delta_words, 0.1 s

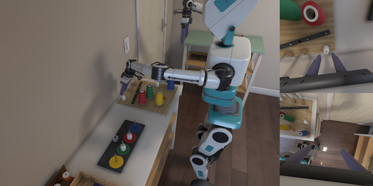R 330 599 1498, 0 100 0, 39 0 92, 128. L -153 862 1172, -31 94 13, -37 0 -93, 46. Base. Camera 947, -2 60 80, 100 3 0

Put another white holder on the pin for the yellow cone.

R right 0 L left 1 down 1 B500500500
